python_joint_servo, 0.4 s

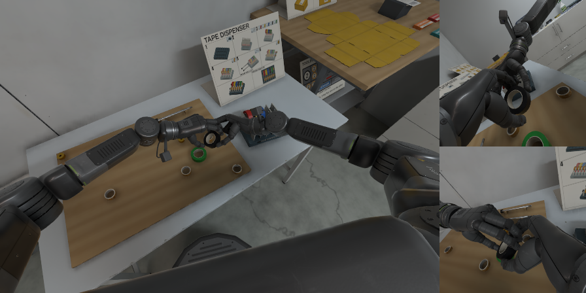R joints 39 47 -65 90 110 -23 10, 469 -95 115, -18 82 -54, 98 19 -4, 54, tips 15 11 124, 24 81 125, 6 80 125, -10 41 57, -22 41 52. L joints 52 23 -76 76 123 -30 -71, 467 -78 113, 4 -53 -85, -19 83 -53, 67, tips 15 -5 124, 25 -87 125, 7 -87 126, -10 -42 57, -22 -41 51. Torso joints 350. Base. Head -13 56. Camera 65 -17 678, 53 -12 -84, -22 -97 0
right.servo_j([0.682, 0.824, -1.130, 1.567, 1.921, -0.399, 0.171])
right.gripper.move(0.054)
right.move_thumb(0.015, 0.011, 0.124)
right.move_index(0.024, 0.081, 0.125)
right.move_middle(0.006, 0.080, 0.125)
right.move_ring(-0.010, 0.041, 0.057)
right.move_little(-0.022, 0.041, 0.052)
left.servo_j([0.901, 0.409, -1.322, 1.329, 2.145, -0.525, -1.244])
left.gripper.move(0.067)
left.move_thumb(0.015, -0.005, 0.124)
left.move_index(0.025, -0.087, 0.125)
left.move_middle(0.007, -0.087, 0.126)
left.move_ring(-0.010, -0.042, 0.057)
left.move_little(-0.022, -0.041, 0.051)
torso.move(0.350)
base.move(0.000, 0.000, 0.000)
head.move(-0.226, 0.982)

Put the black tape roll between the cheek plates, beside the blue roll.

right.servo_j([0.687, 0.834, -1.125, 1.567, 1.921, -0.407, 0.167])
right.gripper.move(0.040)
right.move_thumb(0.015, 0.028, 0.123)
right.move_index(0.024, 0.072, 0.125)
right.move_middle(0.006, 0.072, 0.123)
right.move_ring(-0.010, 0.042, 0.056)
right.move_little(-0.021, 0.041, 0.051)
left.servo_j([0.943, 0.460, -1.349, 1.399, 2.118, -0.512, -1.175])
left.gripper.move(0.082)
left.move_thumb(0.015, 0.002, 0.124)
left.move_index(0.024, -0.095, 0.125)
left.move_middle(0.007, -0.095, 0.125)
left.move_ring(-0.010, -0.039, 0.063)
left.move_little(-0.022, -0.039, 0.056)
head.move(-0.225, 0.982)
